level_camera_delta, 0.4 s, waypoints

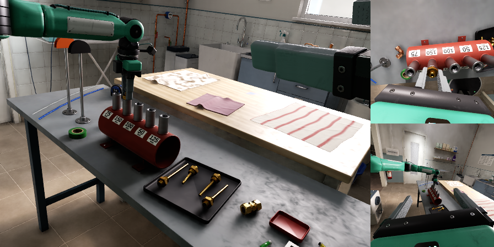R 114 9 237, -47 7 88, 82 -33 47, 110. L -165 300 888, 0 100 0, 54 0 -84, 26. Camera 1291, 4 40 92, 99 -11 0

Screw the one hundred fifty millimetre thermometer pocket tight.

R500500500500500500500 L500500500500580499474
